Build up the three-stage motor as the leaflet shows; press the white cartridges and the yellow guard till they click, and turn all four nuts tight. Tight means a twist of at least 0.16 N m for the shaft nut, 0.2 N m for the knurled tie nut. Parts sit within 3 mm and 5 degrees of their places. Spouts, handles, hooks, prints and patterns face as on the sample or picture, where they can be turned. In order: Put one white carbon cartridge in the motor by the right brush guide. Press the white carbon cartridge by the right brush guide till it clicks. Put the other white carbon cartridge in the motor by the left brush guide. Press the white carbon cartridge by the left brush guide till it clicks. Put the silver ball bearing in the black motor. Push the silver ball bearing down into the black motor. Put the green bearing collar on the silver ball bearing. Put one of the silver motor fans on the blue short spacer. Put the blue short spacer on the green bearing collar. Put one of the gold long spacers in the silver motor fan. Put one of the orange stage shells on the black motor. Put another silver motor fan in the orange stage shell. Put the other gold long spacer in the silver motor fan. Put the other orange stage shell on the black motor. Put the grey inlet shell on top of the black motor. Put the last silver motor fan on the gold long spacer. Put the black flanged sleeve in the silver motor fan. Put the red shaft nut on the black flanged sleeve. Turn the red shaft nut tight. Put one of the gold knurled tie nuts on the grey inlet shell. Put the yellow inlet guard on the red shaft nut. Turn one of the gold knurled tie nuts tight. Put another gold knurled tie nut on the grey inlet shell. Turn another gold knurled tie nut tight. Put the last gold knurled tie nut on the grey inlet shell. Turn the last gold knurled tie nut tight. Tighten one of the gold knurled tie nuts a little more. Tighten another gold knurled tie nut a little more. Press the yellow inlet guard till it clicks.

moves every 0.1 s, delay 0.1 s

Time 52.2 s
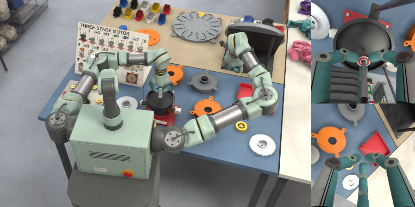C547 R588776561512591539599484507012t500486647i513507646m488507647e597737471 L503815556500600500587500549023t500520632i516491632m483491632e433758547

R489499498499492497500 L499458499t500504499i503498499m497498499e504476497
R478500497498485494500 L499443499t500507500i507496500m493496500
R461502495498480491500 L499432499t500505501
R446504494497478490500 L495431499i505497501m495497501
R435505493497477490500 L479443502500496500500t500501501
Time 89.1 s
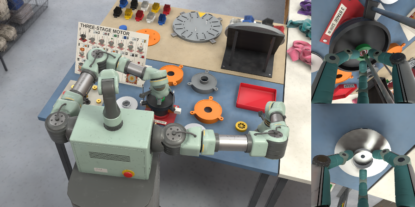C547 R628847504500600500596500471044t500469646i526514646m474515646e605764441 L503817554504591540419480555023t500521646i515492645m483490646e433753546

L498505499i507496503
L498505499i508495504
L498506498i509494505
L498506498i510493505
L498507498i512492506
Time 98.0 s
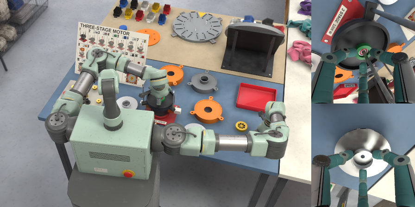C547 R628847504500600500596500471044t500469646i526514646m474515646e605764441 L503816553504591540419479555031t500524646i520488647m480489646e432752546

hold
L499499499
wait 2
L500501499
L501503498
L501505498
L500505499
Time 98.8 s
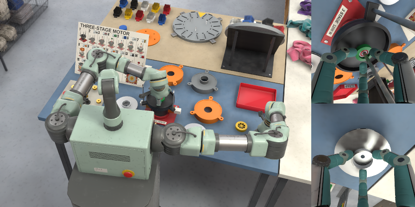C547 R628847504500600500596500471044t500469646i526514646m474515646e605764441 L503818553504591540419480555031t500524646i520488647m480489646e433754546

L499504500
L499504500
L499503500
L499504500
L499504500m500499500
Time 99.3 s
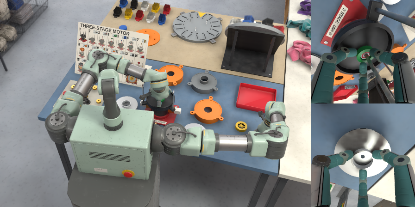C547 R628847504500600500596500471044t500469646i526514646m474515646e605764441 L503820553504591540419480555031t500524646i520488647m479489646e433755546

L499505500
L498506500t500499501i502499501
L498507500i501500500m502500499
Lt500495499i496502499m507504498
L498507500t500495497i495503498m508504497
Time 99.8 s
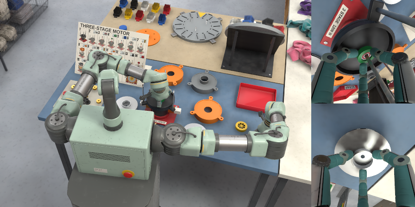C547 R628847504500600500596500471044t500469646i526514646m474515646e605764441 L503820553505591541419480555031t500525647i518490645m478488647e433756546

hold
Lt500495498i497502499
L498506500
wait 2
L498495499
L498483498
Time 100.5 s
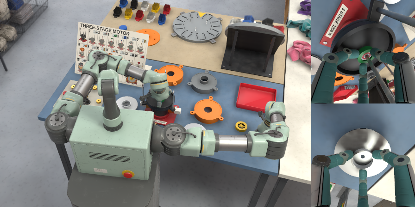C547 R628847503500600500596500471044t500469646i526514646m474515646e605764441 L503821553505591541419479555030t500525646i516491645m478488646e433756546

L498462497
L498442497t500497499m506504498
L499430497t500504501i507496502m495497502
L498427498t500505502
L492428500
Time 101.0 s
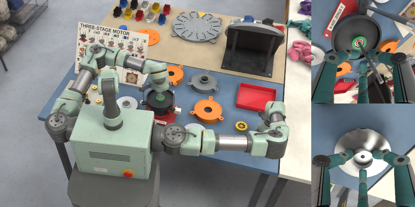C547 R628847504500600500596500471044t500469646i526514646m474515646e605764441 L503803552504591541419480555024t500522645i516491645m483490645e432746545

L483434502499500500500
L464454505498500500500
L446475507496500500500
L432494509495500501500
L427502510494500501500
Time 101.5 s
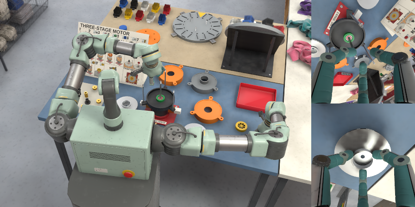C547 R628847504500600500596500471044t500469646i526514646m474515646e605764441 L492783554504592538419481556033t500525647i521488646m479488646e422730544

L427509510494500501500
Rt501512496i484489493 L428512510494499501500
L430517509494499501500
L430522509494500501500
L431526509494500501500
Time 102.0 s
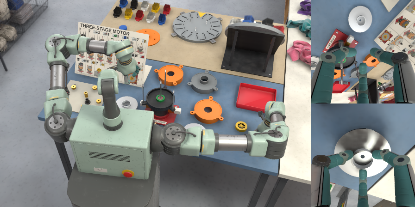C547 R628847504500600500596500471044t500469646i526514646m474515646e605764441 L463788558504595530419485557033t500525647i521488646m479488646e393734546

L432528510495500501500
L433529510495500501500
L433530509495500501500
L434530509494500501500
L433530509494500501500
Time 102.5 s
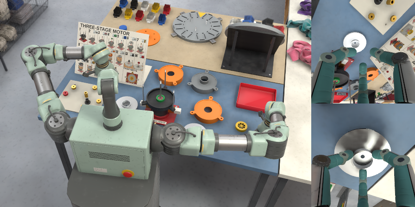C547 R628847504500600500596500471044t500469646i526514646m474515646e605764441 L433801562503597522419489558033t500525647i521488646m479488646e362746538

L434530509494500501500
L433530509495500501500
L433530509495500501500
L433530509495499501500
L433530509494499501500
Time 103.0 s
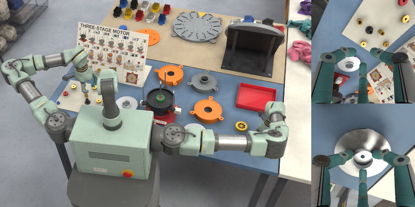C547 R628847504500600500596500471044t500469646i526514646m474515646e605764441 L409812565502599515420493559033t500525647i521488646m479488646e346753528

L433530510494500501500
L433530510495500501500
L434531510495500501500
L434530509495500501500e484509479
L437529508495500501500e488507484
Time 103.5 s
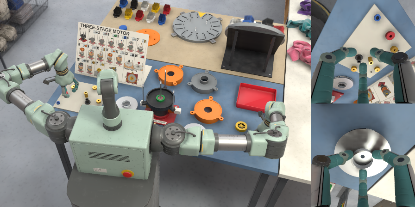C547 R628847504500600500596500471044t500469646i526514646m474515646e605764441 L382825569501600507419497559033t500525647i521488646m479488646e334760515

L447523507495500501500
L460518505495500501500
L477510503
hold
hold
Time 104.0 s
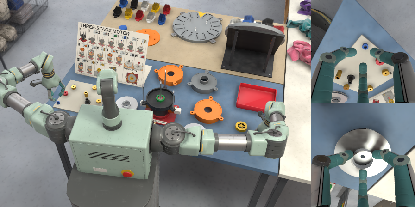C547 R627847504500600500596500471044t500469646i526514646m474515646e605764441 L364834572500600500420500559033t500525647i521488646m479488646e330762511

L499499499
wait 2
L501508502
L502518505
L502530505
L501535503
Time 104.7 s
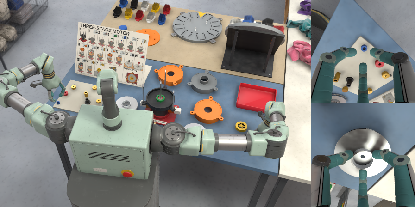C547 R627847504500600500596500471044t500469646i526514646m474515646e605764441 L365837573500600500420500559033t500525647i521488646m479488646e331763512

L500531501
L499522499
L499512499
hold
L500501499500500500500
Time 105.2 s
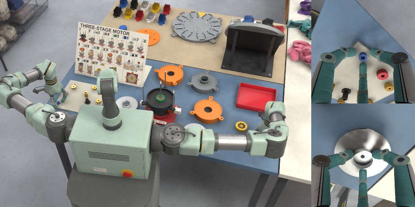C547 R627847504500600500596500471044t500469646i526514646m474515646e605764441 L365848573500600500419500559033t500525647i521488646m479488646e332768514

hold
hold
L499500499500499500500t500491500i493503501m506504501
Lt500498499i499500500m501501500
L499500499t500495498i493503498m506503498
L499501500500499500500t500492497i488506495m512506495
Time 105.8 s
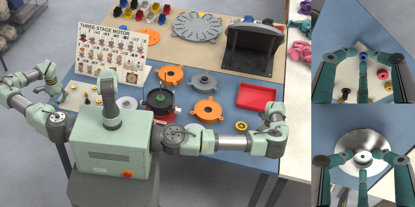C547 R628847504500600500596500471044t500469646i526514646m474515646e605764441 L365848573500600500419500559027t500520646i520489647m481489647e333768514

Lt500490497i487507495m512506495
Li491505496
L500498499
L500497499
L501488498500501500500m505504497
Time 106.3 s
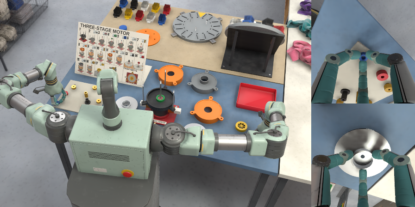C547 R627847504500600500596500471044t500469646i526514646m474515646e605764441 L365848573500600500419500558013t500515645i512493644m488492644e333768514

L504478498
L518468496
L535463495
L550462493
Rt501512496i483491493m513491495 L559464492500499500500e518485523
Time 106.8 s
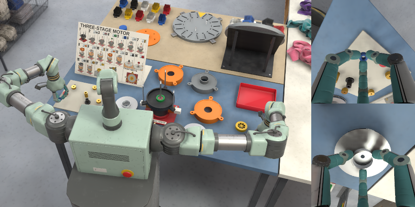C547 R627847504500600500596500471044t500469646i526514646m474515646e605764441 L371838572500600500419500559013t500515645i512493644m488493644e333765514

L562466491e522485525
L563467490e525484527
Re500502502 L563467490500499500500
L563467490
L563467490500498499500
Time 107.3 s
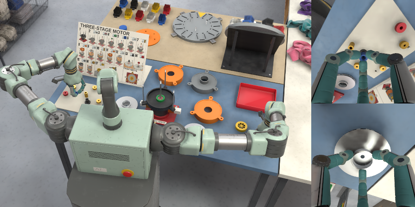C547 R628847504500600500596500471044t500469646i525515646m473514646e605763441 L397825569499600500418499558013t500515645i512493644m488493644e341759524

L563466490
Rt501512496i485489493m514493495 L562466491
L562467491500499500500
L562467491
L563467490500499500500
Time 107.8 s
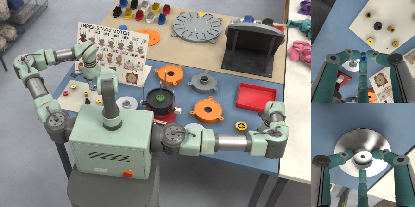C547 R628847504500600500596500471044t500469646i525514646m474514646e605764441 L425810566499600500417499556013t500515645i512493644m488493644e360752538

L563467490e555478522
L563467490500499499500
L562467490
L562467490500498499500
L562467491
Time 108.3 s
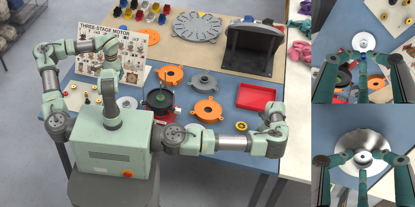C547 R628847504500600500596500471044t500469646i525514646m474514646e605764441 L448799563500600500417500555013t500515645i512493644m488493644e378745545

L563467490500498500500
L564470490
L565474490500499500500
L567481490500499499500
L568487489
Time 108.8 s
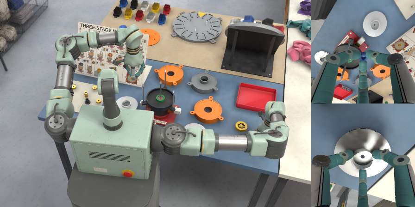C547 R628847504500600500596500471044t500469646i525514646m474514646e605764441 L475787560499600500415499553013t500515645i512493644m488493644e403736547

L568493489500499499500
L564497490
L550503492501499500500
L534508494
L516508497
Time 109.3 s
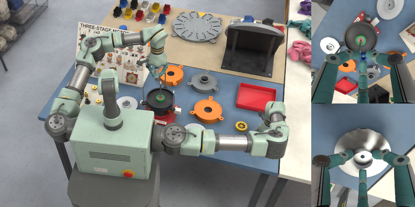C547 R628847504500600500596500471044t500469646i525514646m474514646e605764441 L502786556499600500415499552013t500515645i512493644m488493644e433734542

hold
L500501499500500499500
hold
Lt500494497i495504498m506503498
hold
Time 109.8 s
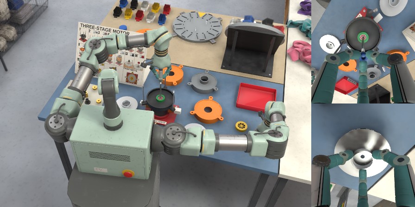C547 R628847504500600500596500471044t500469646i525514646m474514646e605764441 L503787556500600500415500552013t500515645i512493644m488493644e434735542

hold
L498504499
L498508499
L498511498
L499510498
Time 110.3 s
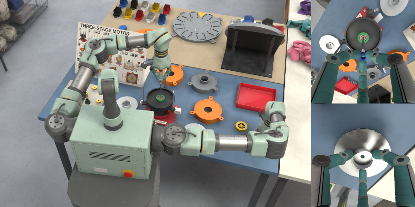C547 R628847504500600500596500471044t500469646i525514646m474514646e605764441 L503789556500600500415500552013t500515645i513493645m488492645e434736542

L499507498
L499503499
Lt500495498i493503497m505504497
hold
hold
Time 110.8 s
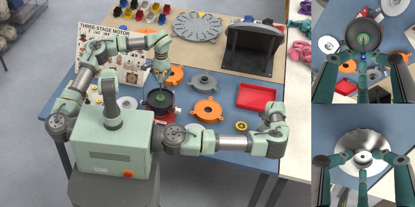C547 R628847504500600500596500471044t500469646i525514646m474514646e605764441 L503792556500600500415500552013t500515645i513493645m488492645e434738543

L499508499
L499519499
L498535499
L498545499
L498548499
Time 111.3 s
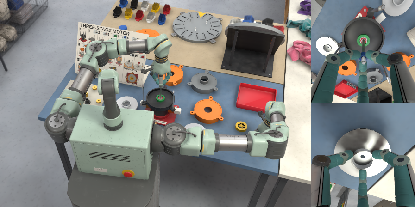C547 R628847504500600500596500471044t500469646i525514646m474514646e605764441 L503801556500600500415500552013t500515645i512493645m488493645e434744545

L499545498
L499534498
L499523498
L499512499
hold
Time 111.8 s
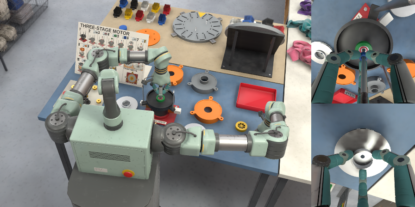C547 R628847504500600500596500471044t500469646i525514646m474514646e605764441 L503814556500600500415500552013t500515645i512493645m488493645e433753546

Ri485489493m514494495
hold
hold
R499499499500499500500t501520493i476484487m524487489 Lt500497499i497502499m503502499
R499499499500498500500t501528488i467480478m533482481 L498497498t500501500i499500500m501500500
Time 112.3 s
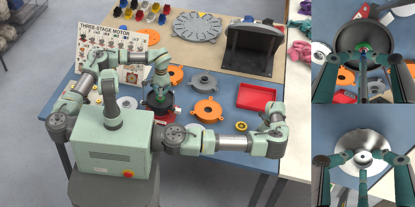C547 R628847504500600500596500471044t500469646i526514646m474515646e605764441 L503815556500600500415500552013t500515645i512493645m488493645e433754546

L498488499t500502500i501499500m499499500
R499497499t501527488 L498476499t500503500i502499500m498499500
R498488499500501500500t501525489i468481480m530483483 L499458499t500503500i503498500m496498500
R495478501t501525489i469481481m529483483 L499444499t500506500i506496500m494497500
R483465506t501524490i470482482m528483484 L499433499t500506501i507496501m493496501
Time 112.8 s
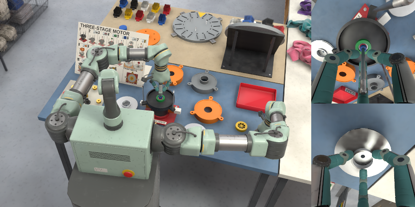C547 R628845504500600500596500472043t500470646i526514645m475515645e605764440 L503805556500600500415500552022t500520645i516490645m484491645e433747545

R468458512t501524490m527484485 L495430500t500506501i506497501
R455455518t501524490 L479442504500501500500i504498501m496498501e487465494
R448457521t501524490 L460460510500503500500e469477502
R445459523t501523490 L443481515500504500500e451492510
R443459524 L434496518500505500500
